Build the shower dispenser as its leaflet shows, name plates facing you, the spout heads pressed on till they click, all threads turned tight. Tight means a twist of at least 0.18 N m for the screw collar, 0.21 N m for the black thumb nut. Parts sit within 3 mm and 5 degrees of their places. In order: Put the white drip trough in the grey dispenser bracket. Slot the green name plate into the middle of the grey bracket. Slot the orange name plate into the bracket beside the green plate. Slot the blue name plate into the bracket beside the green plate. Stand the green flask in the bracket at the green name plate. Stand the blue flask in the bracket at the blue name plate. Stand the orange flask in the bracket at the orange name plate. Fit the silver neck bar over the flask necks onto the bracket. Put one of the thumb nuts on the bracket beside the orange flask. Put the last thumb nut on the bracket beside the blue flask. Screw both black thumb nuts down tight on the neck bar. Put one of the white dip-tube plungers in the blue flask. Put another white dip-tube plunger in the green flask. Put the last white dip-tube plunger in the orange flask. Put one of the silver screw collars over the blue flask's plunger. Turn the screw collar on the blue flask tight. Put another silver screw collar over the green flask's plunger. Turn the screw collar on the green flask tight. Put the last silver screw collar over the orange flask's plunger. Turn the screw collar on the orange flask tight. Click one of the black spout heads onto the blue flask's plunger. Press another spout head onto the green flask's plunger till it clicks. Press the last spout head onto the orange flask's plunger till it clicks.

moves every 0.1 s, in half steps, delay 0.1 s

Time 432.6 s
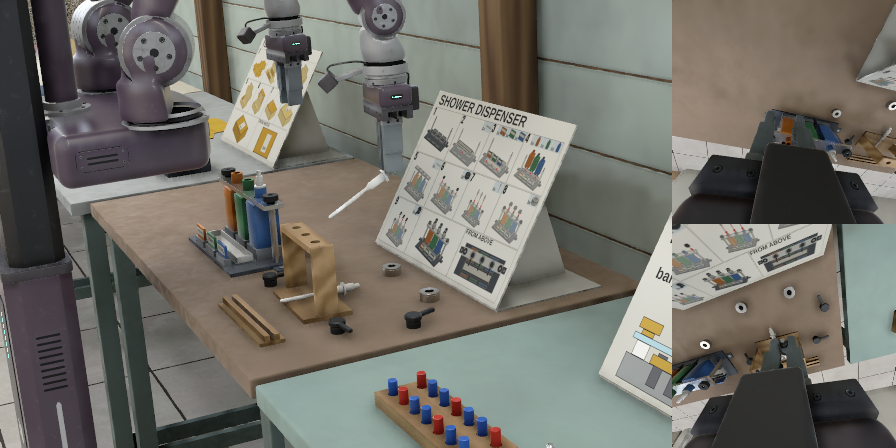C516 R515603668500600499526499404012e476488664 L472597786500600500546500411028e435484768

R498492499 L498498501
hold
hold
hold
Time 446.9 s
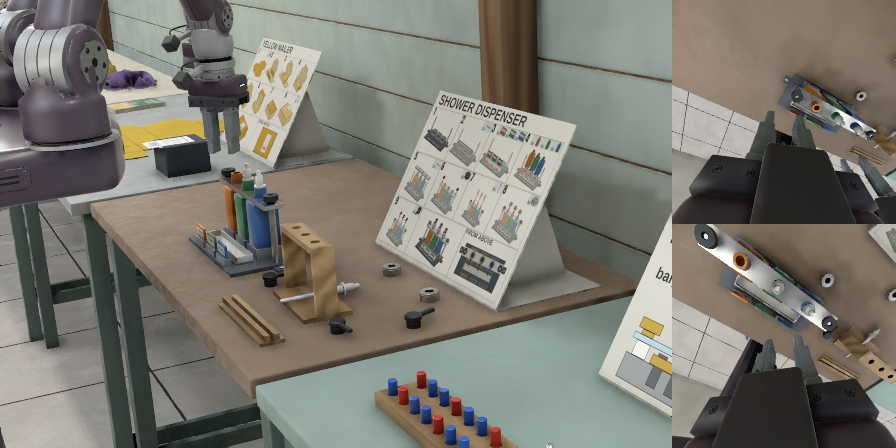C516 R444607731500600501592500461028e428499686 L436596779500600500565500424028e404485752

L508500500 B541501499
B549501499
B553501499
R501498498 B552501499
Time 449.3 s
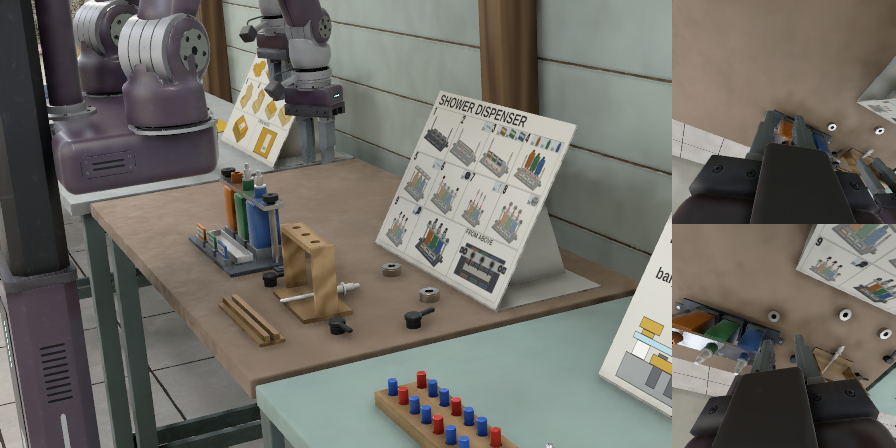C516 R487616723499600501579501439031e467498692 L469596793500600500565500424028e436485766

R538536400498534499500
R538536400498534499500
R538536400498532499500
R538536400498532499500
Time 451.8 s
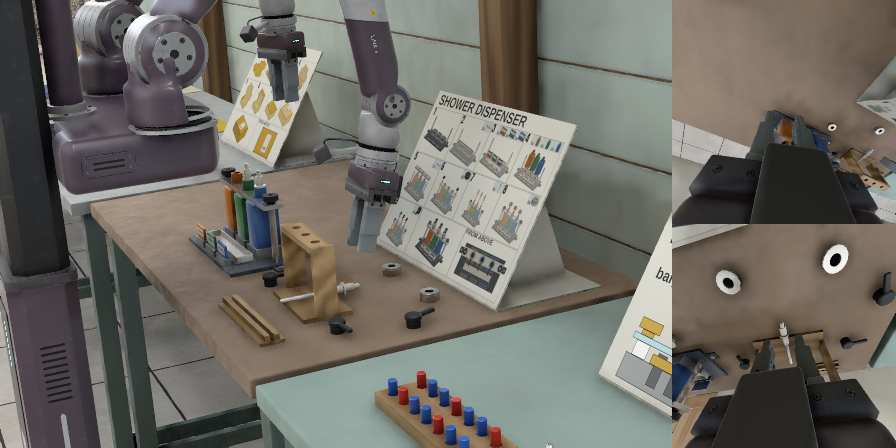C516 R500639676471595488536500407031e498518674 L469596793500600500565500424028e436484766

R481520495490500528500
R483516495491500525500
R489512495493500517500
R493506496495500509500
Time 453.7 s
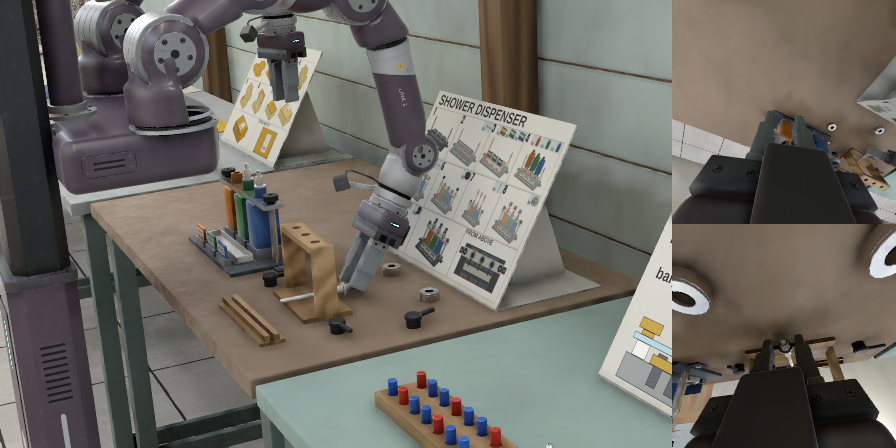C516 R496654675451585481536500407031e505538677 L469596793500600500565500424028e436484766

hold
R498498499500500500469
hold
hold
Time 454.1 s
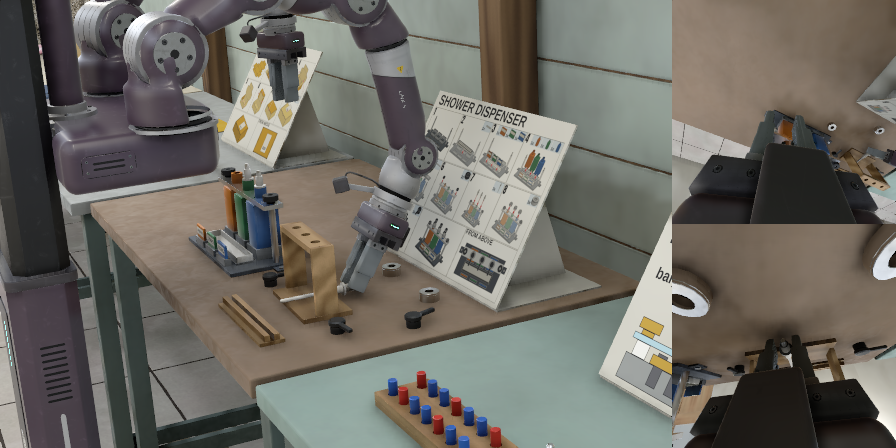C516 R496654675451585481536500407012e505538677 L469596793500600500565500424028e436484766

hold
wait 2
R501484498501500498500
R504468501502500494500
R508462502506500485500
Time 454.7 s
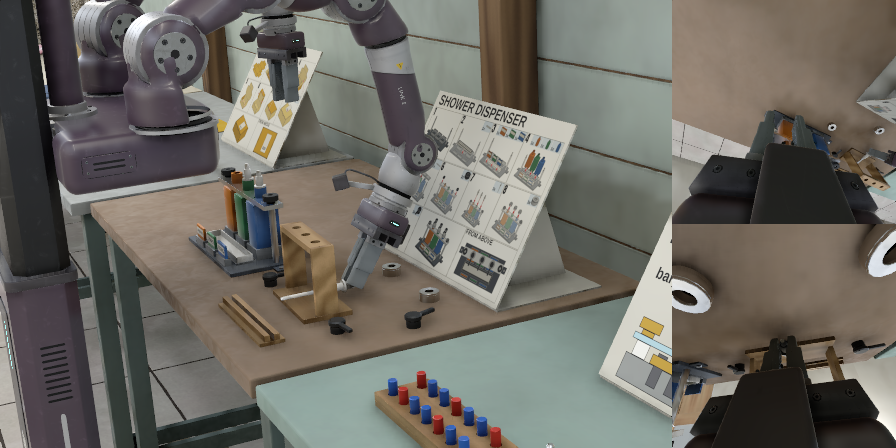C516 R496651676453586481536499407012e504534677 L469596793500600500565500424028e436484766

R511462505511498476500
R517462507512500472500
R519460507510500470500
R521458508513500468500
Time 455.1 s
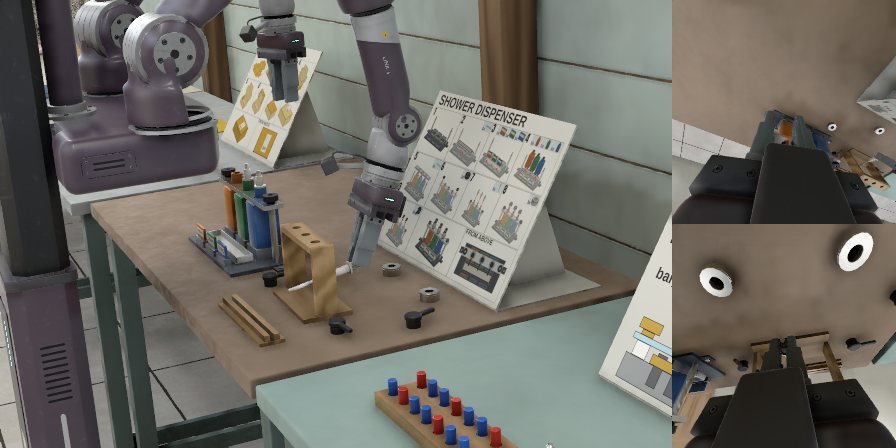C516 R500643677472595488536499407012e498521675 L469596793500600500565500424028e436485766

R521458508513500468500
R517460505512500472500
R515464506509500474500
R511474505507500481500
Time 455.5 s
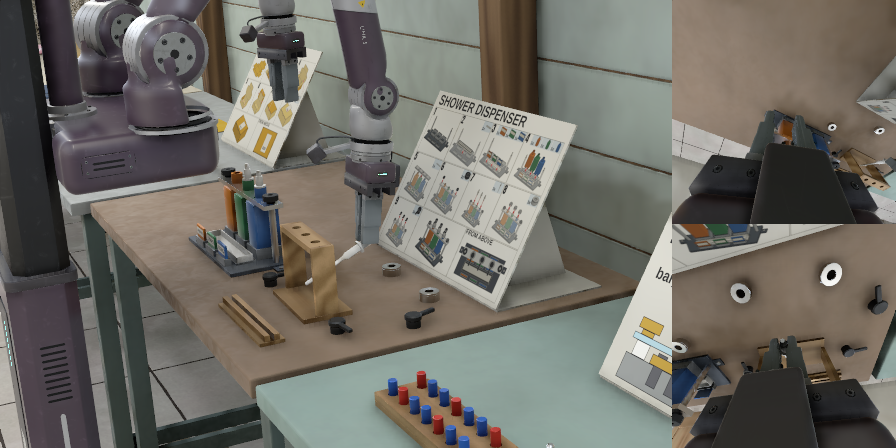C516 R504635678491600496536500407012e493511673 L469596793500600500565500424028e436485766

R508480502506500487500
R502472499
R501454498
R498430499
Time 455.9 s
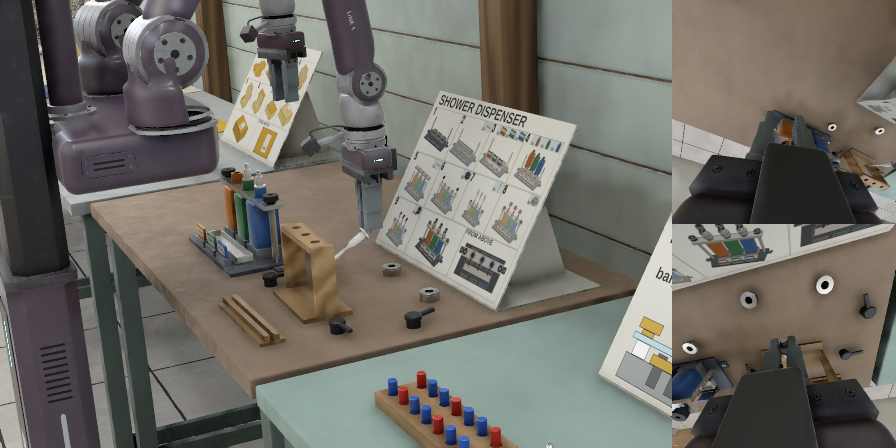C516 R505629679499600500536500407012e488506671 L469596793500600500565500424028e436485766

R498410499
R499402498
R499406498
R499428498
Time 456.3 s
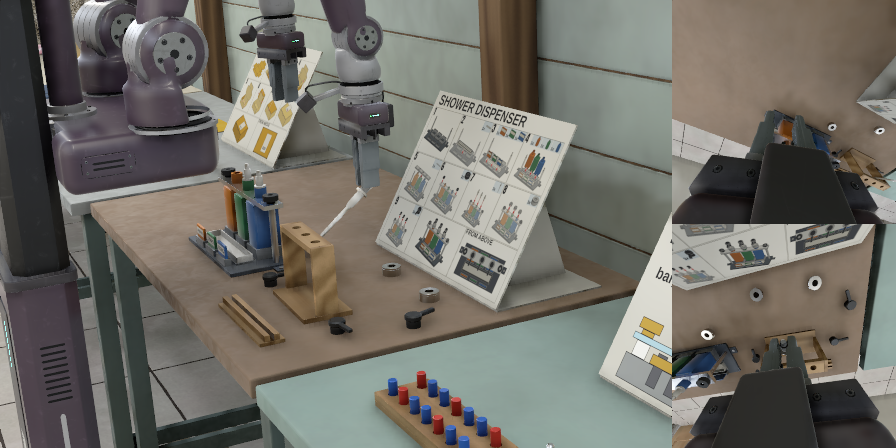C516 R506608679500600500537500407012e475489665 L469596793500600500565500424028e436485766

R498454499
R498478499
hold
hold
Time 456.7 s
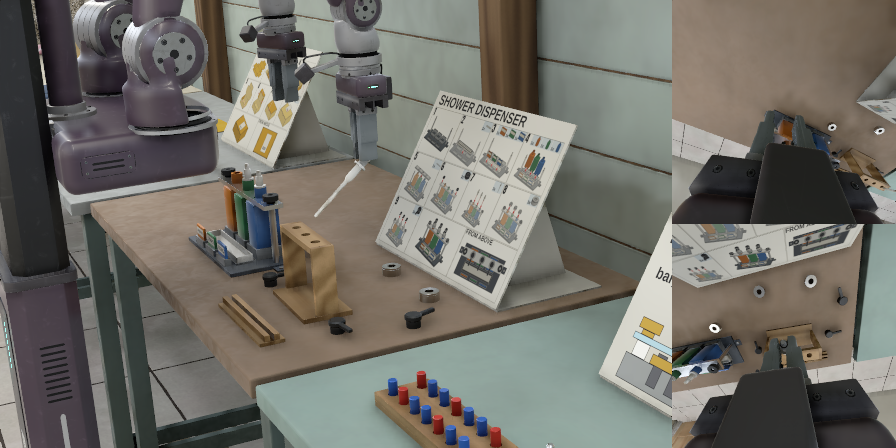C516 R505602679499600500536500407012e471486664 L469596793500600500565500424028e436485766

hold
B496501500
B486505500
B472509500
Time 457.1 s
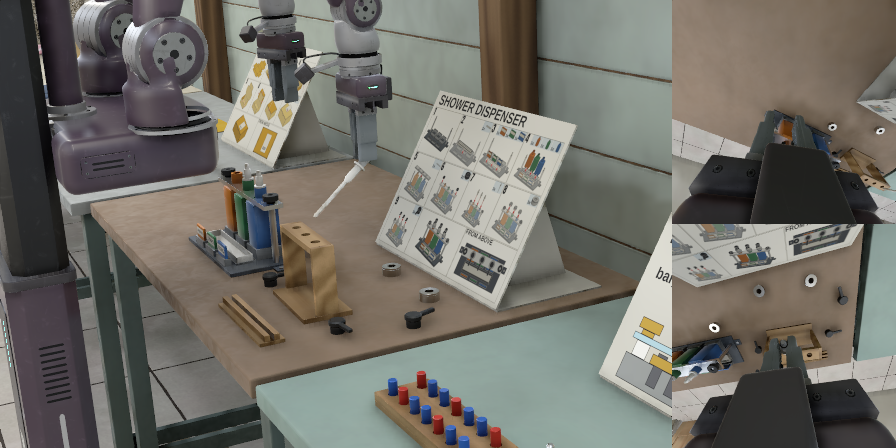C516 R504603679498600500536500407012e469486663 L468597793499600500565500424028e433484765

R490496497499500498500 B458514500
R488494499 B449517500
B446518500
B448516501
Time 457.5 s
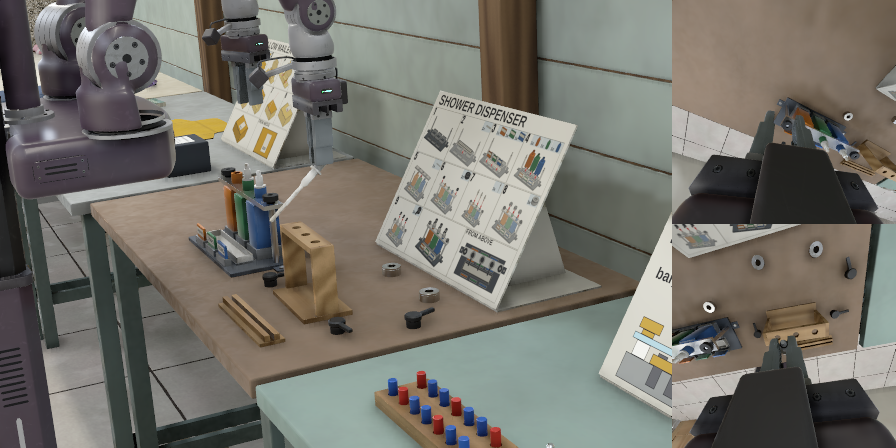C516 R481602677500600499536499407012e447486662 L445596791500600500565500424028e412484763

B456514501
B468510500
B483506500
hold
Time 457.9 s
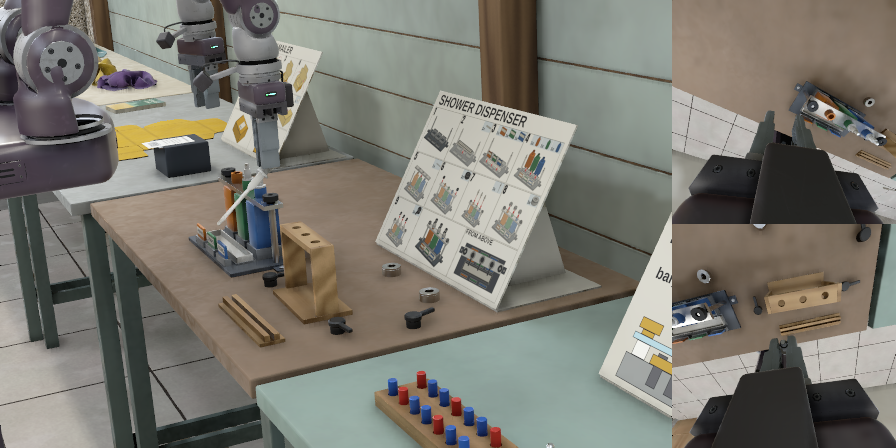C516 R466602676500600499537499407012e433486661 L429596790500600500565500424028e397485762

hold
hold
hold
hold
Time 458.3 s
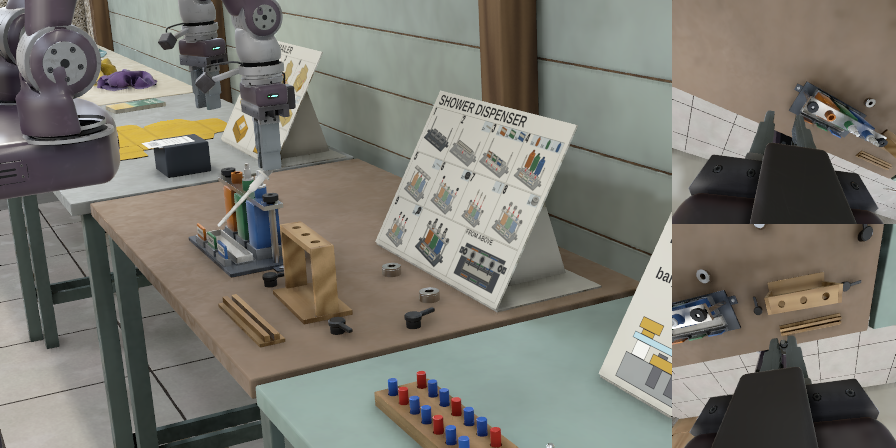C516 R468603676499600499537499407012e433486661 L431597790500600500565500424028e398485762

hold
hold
hold
hold
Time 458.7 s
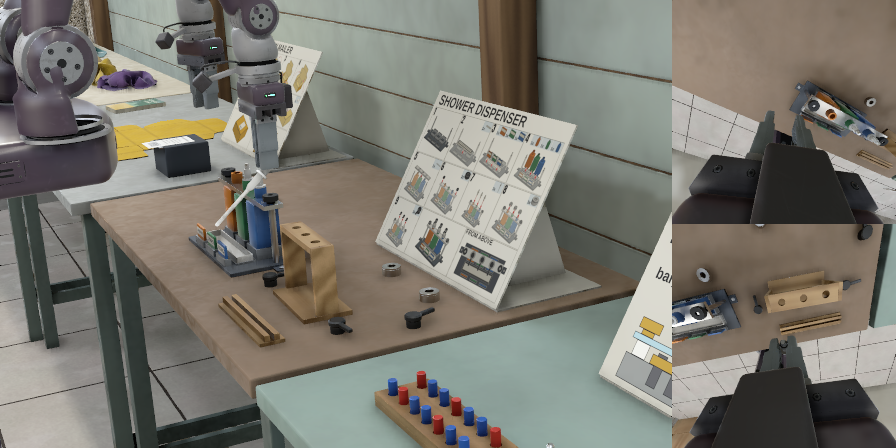C516 R467602676499600499537499407012e433486661 L430596790500600500565500424028e397485762

R498498501
R488494513500494500500
R479490530500488500500
R469484554500480500500
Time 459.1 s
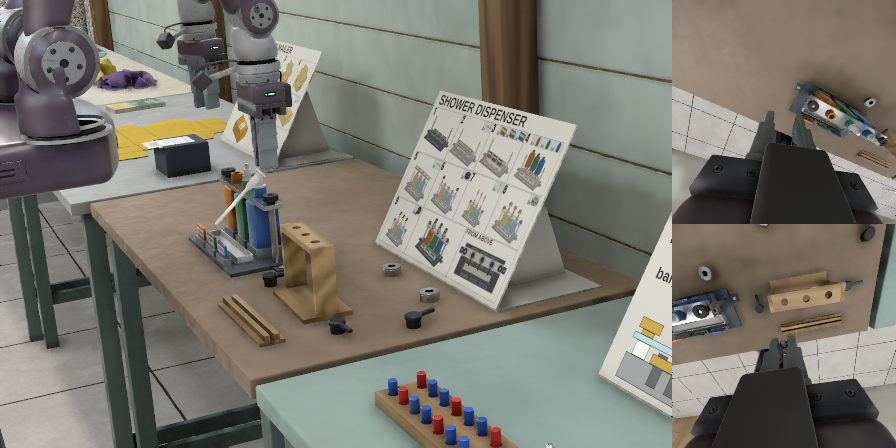C516 R465602679500600499541499409012e432486662 L431596790500600500565500424028e397485762

R460480572502474501500
R452478582502470501500
R449478586501468502500
R449478588501468502500
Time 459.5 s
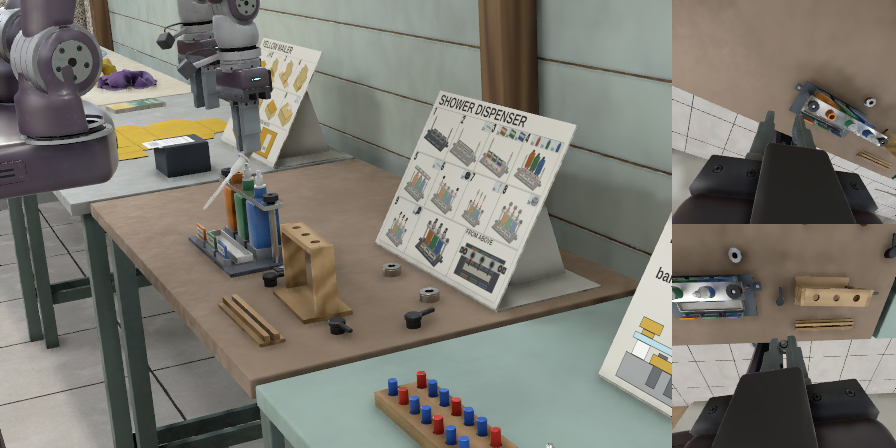C516 R456597696500600498559498419012e425484669 L431596790500600500565500424028e397485762

R449476586503468503500
R451476588504466501500
R451478588504468501500
R449476588501468502500
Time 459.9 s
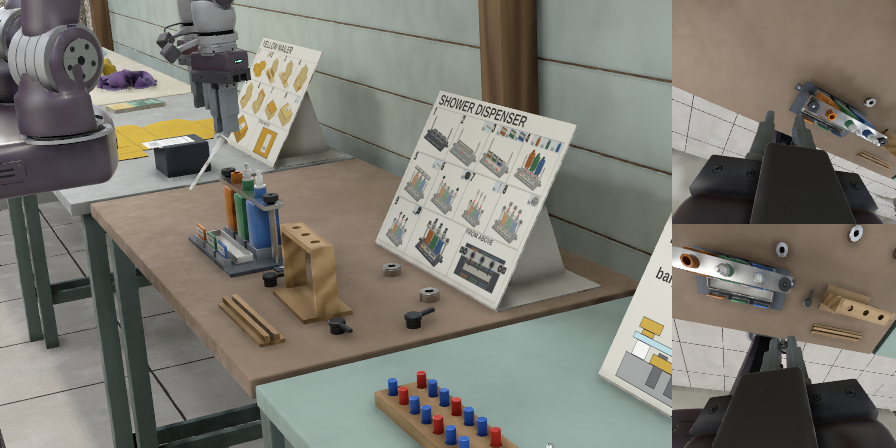C516 R447593712500600498575499433012e421484674 L431596790500600500565500424028e397485762

R449476586501468502500
R453478580502470501500
R460482570504474501500
R471484552503480503500
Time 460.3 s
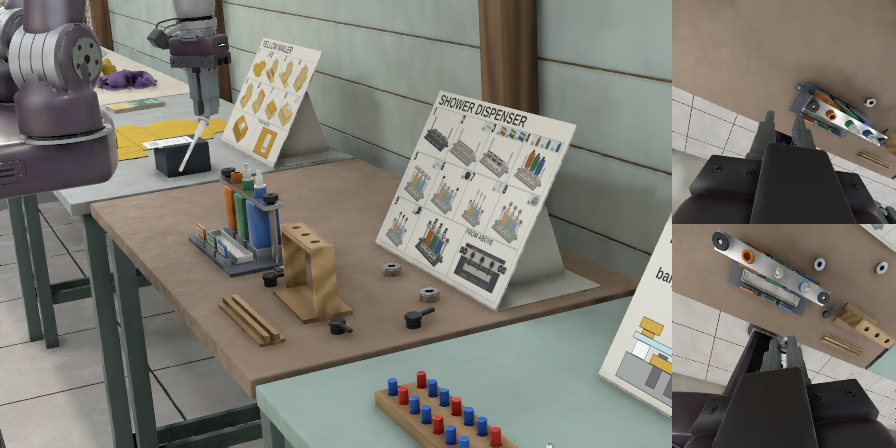C516 R436588732500600499588499453012e415485683 L431596791500600500565500424028e397485762

R481490532501486502500
R490494514
hold
hold
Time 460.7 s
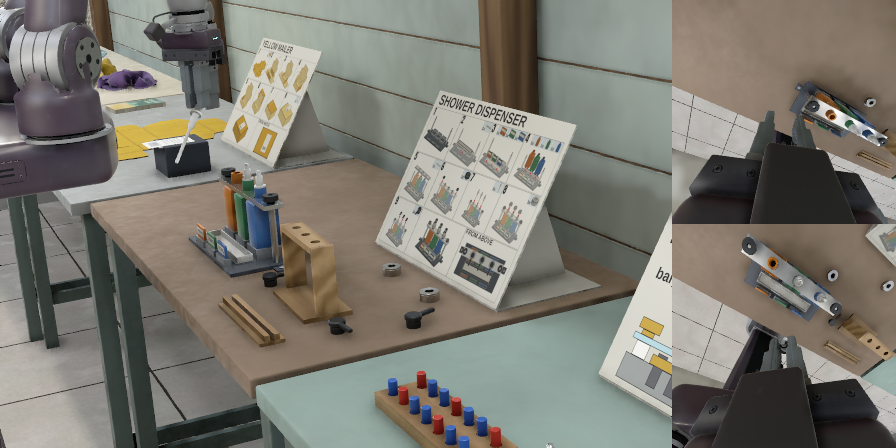C516 R433587736499600499591500459012e414486685 L431596790500600500565500424028e397485762

hold
hold
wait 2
R500498500507500496500
R501500504514500494500
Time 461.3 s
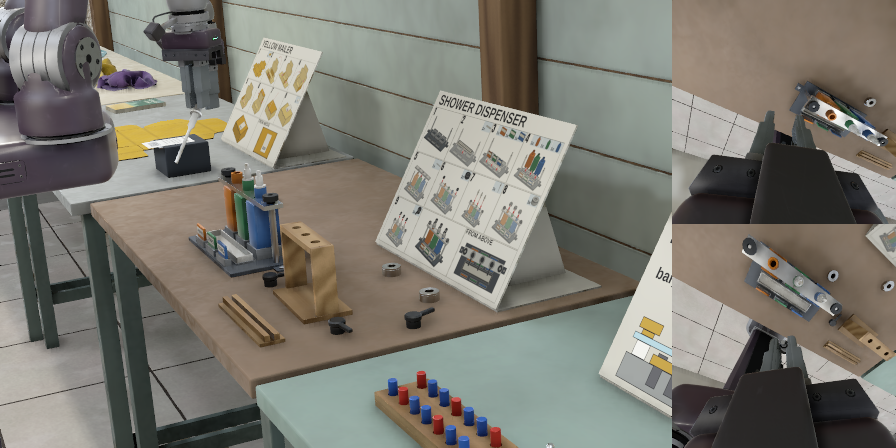C516 R433587736500600501591500459012e414486685 L431596791500600500565500424028e397485762

R502500507523500492500
R506500510530498488500
R505500512533498486500
R505500514535500487500
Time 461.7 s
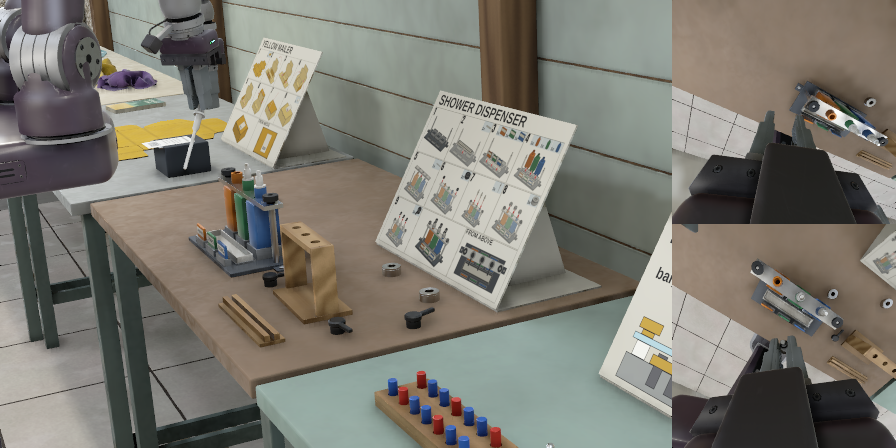C516 R434588739508598521591501460012e412484679 L431596790500600500565500424028e397485762

R505498514535500485500
R505498512535500485500
R504496509531498486500
R504496507528498489500e484528460 Le500500500
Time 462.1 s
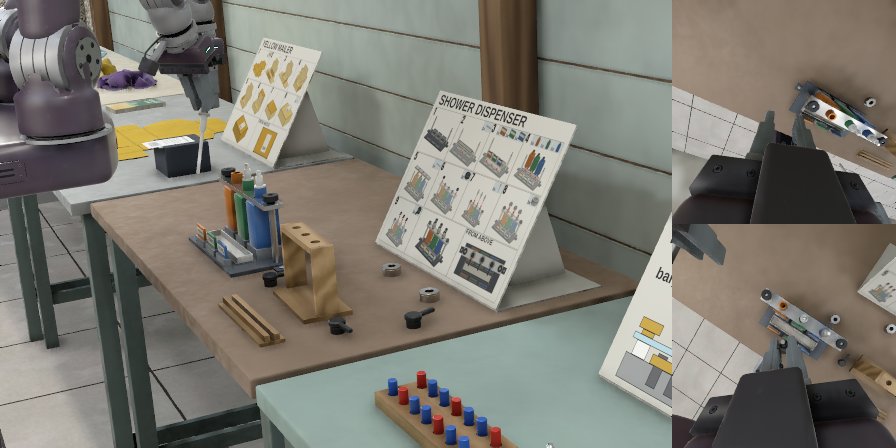C516 R436588742518588544592501460012e410483675 L431596791500600500565500424028e398485763

R500496508527498491500e479546447 Le500500500
R496498507525498492500e483540458 Le500500500
R501498504522500489500e493520481
R505498505522502489500
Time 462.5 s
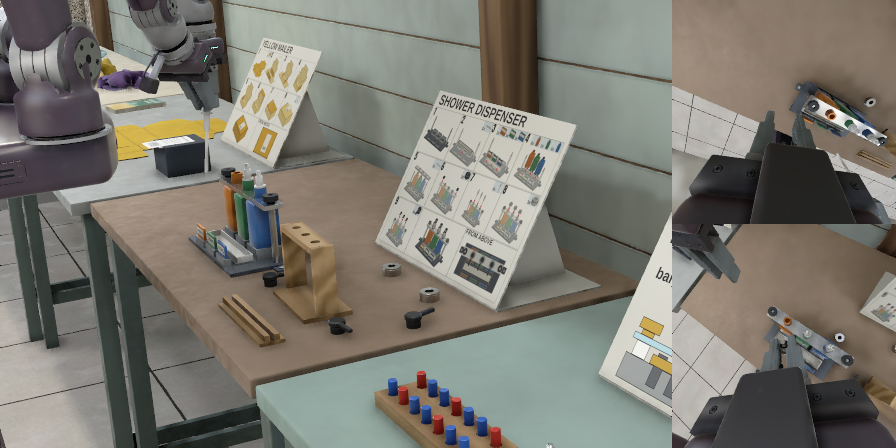C516 R436588744523577559592503461012e407491667 L431596790500600500565500424028e398485763

R506496510527500487500e504504509 Le500500500
R503496513533500486500e509508521
R505500518533500486500e514516533
R509506521528502487500e517524542
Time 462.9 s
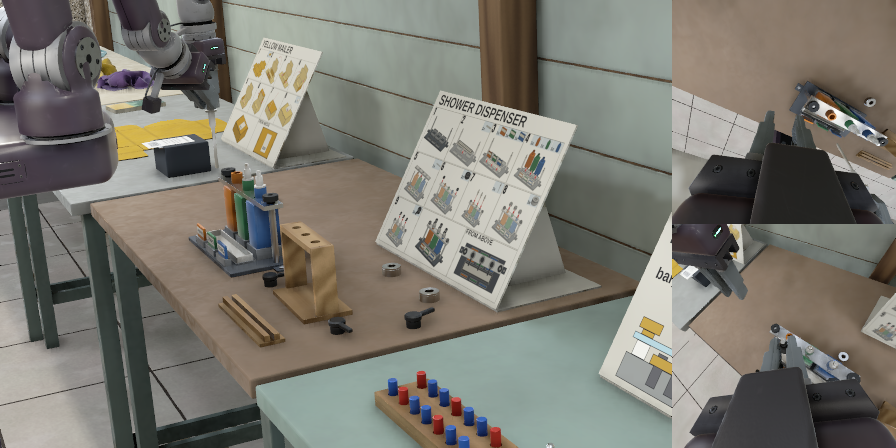C516 R438588747530561574592502461012e408493671 L431596790500600500565500424028e398484763

R512510524520504489500e517522550 Le500498500
R512512524512504493500e513518545
R506506514e508510525
Re502504509
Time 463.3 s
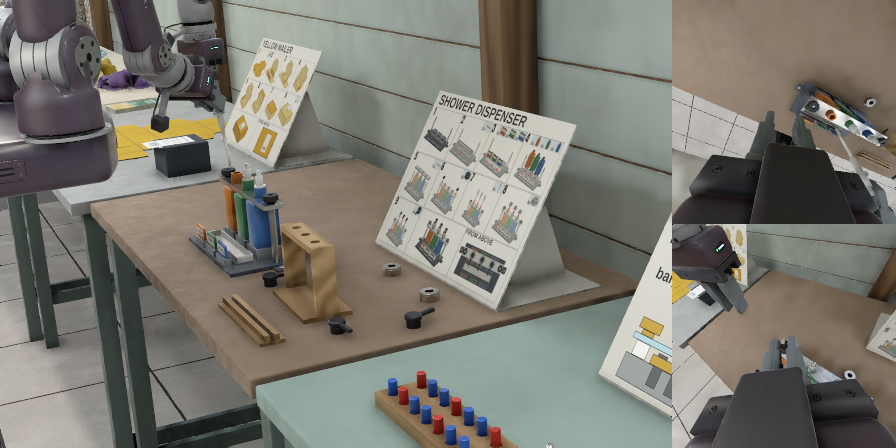C516 R440590752535551578591501459012e411496678 L431596791500600500565500424028e398484763

hold
hold
hold
hold
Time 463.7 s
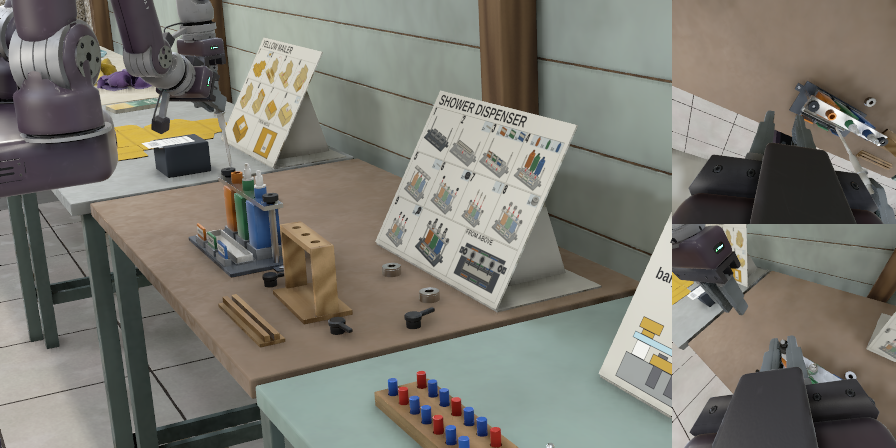C516 R440590752535551579591501459012e411497679 L431596790500600500565500424028e398484763

hold
R504498509495500503500
R509500519488500505500
R514500531481500507500
R517500536478500511500
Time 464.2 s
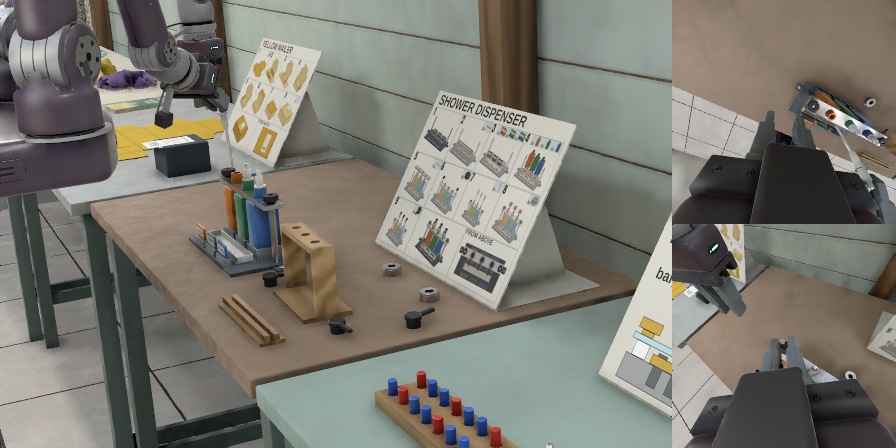C516 R442590756533558574591501459012e412496681 L431596790500600500565500424028e398484763

R514498531483500510500
R509498519490500506500
R504496507495500503500
hold
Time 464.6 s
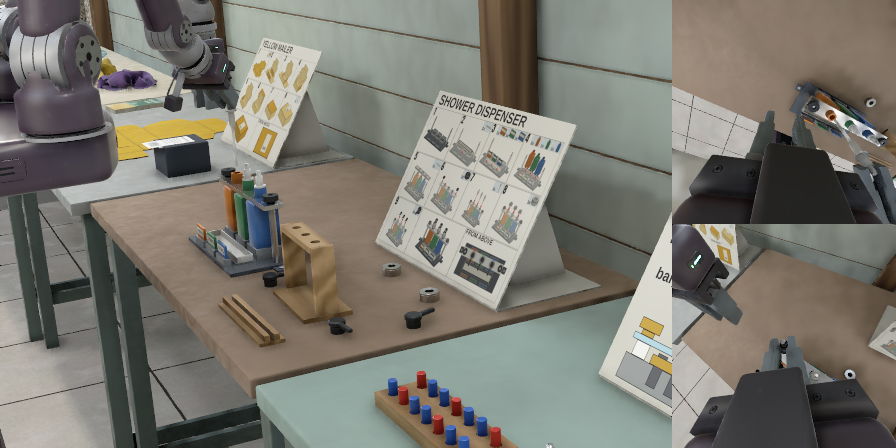C516 R445591762529567568591502459012e414495683 L431596791500600500565500424028e398484763

hold
hold
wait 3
R497518497
R495542496
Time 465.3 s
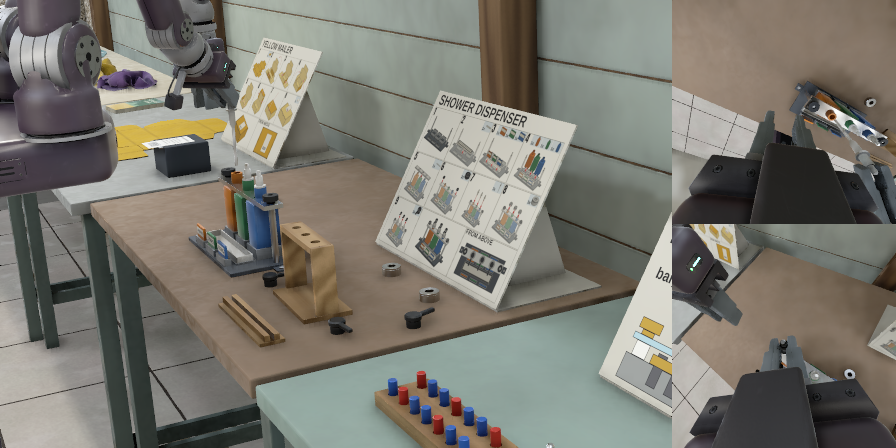C516 R445591762529567568591502459012e414496684 L431596790500600500565500424028e398484763

R495568496
R497582497
R499580498
R499566498
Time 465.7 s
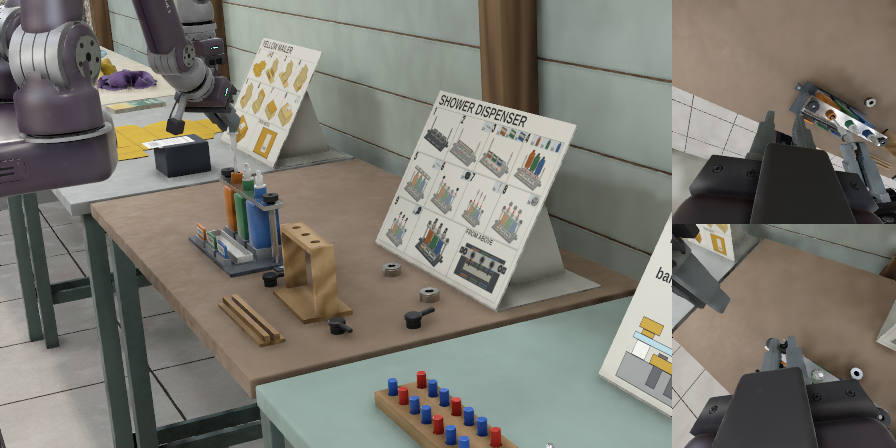C516 R444606762529567568591502459012e417507693 L431596791500600500565500424028e398484763

R499550496
R497542495
R497536495
R499532498
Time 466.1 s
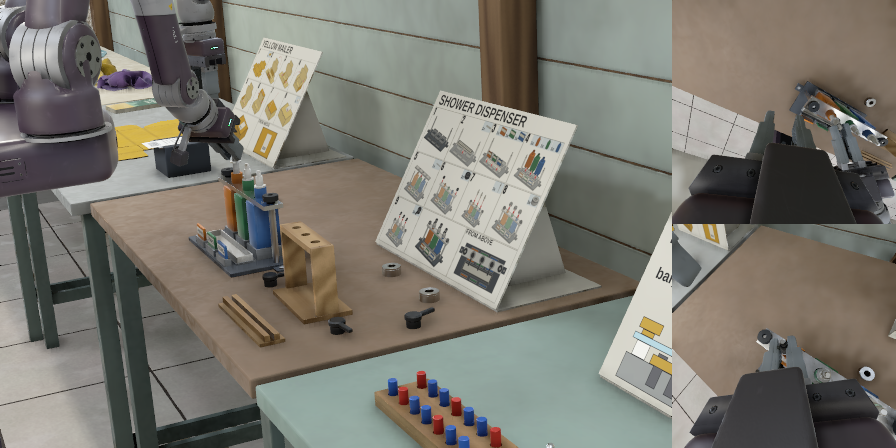C516 R444617761529567568591501459012e419515697 L431596790500600500565500424028e398484763

R499518498
R499504498
hold
hold
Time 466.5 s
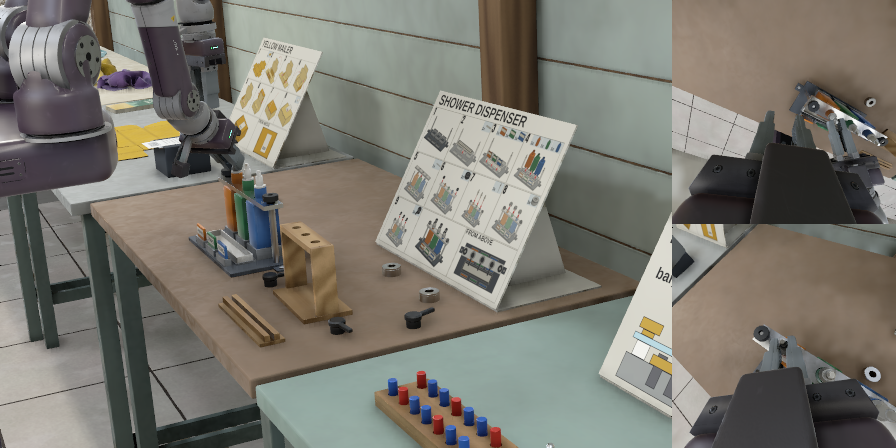C516 R444620761530566569591501459012e419517698 L431596790500600500565500424028e398484763

hold
R499504498498500499516
hold
hold
hold
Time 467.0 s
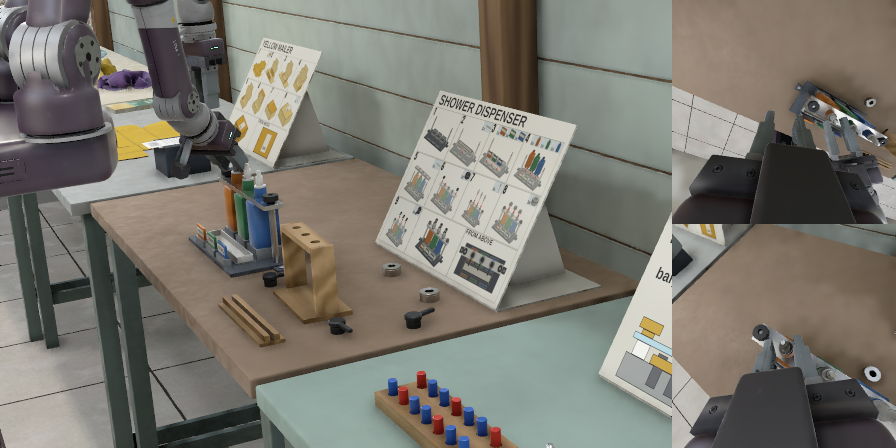C516 R444621762530567568591501459028e419517698 L431597791500600500565500424028e398484763

R494490490
R491476481
R488464474498498501500
R488458470491498504500
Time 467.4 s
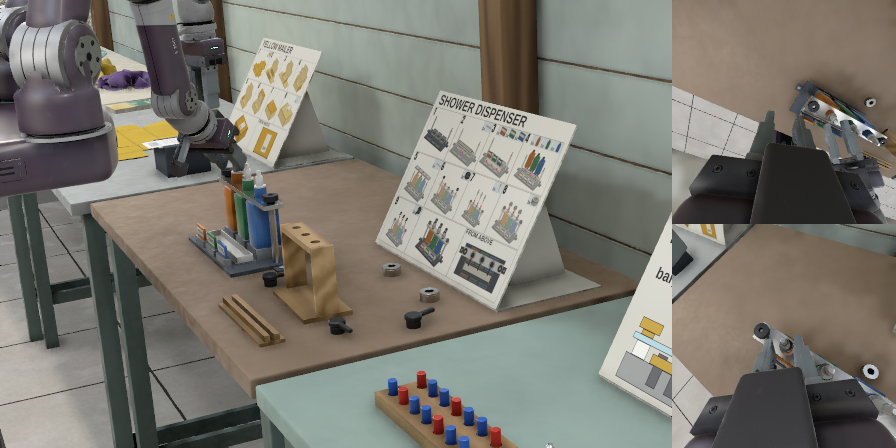C516 R443618759530567568591501459028e418512695 L431596791500600500565500424028e398484763

R489460472481496507500
R490468476473496509500
R493478479468496512500
R494486484467498514500
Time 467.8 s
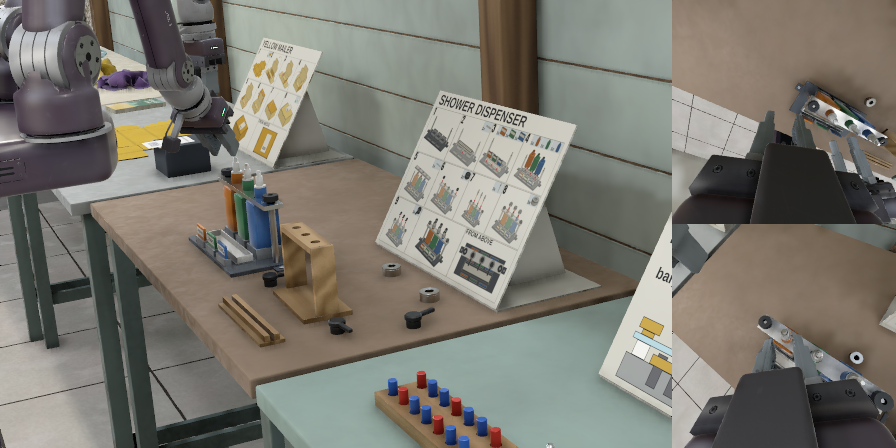C516 R441610754524578558592500462028e416502690 L431596790500600500565500424028e398484763

R497490489472500511500
R496492491479500509500e507478521 Le498500499
R496492493484500506500e512474530 Le496500499
R497492495486500506500e515472537 Le498504499
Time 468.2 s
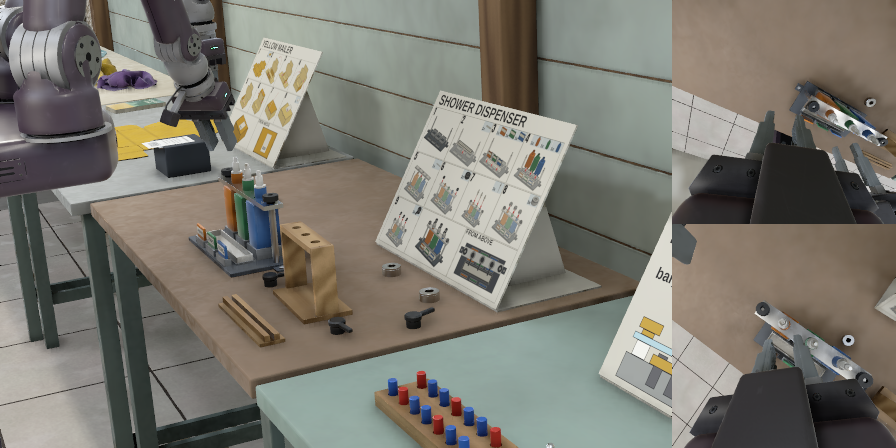C516 R440609752518588544593500462028e417499692 L431596790500600500565500424028e398484763

R495496495488500507500e515476535 Le500504500
R490500491487500509500
R495498488483500508500
R501494488480500505500
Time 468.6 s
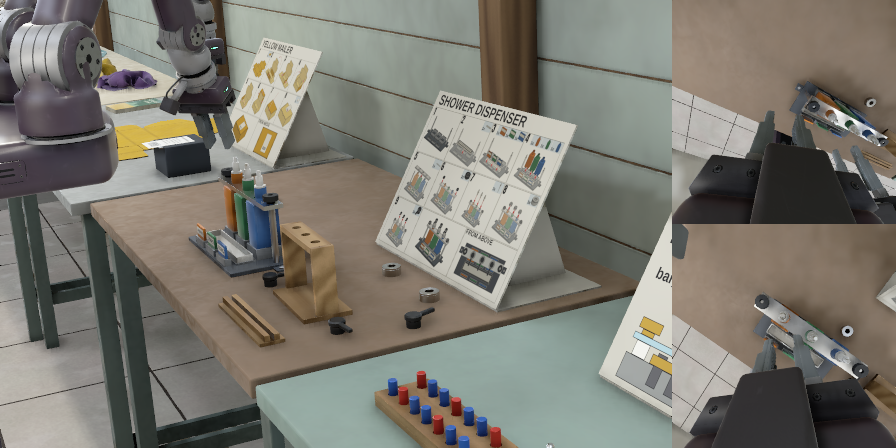C516 R439608751512593534593502462028e420494698 L431597791500600500565500424028e397485762

R504492487478502504500
R497490487475502510500
R495490486472500513500
R494490486472500511500
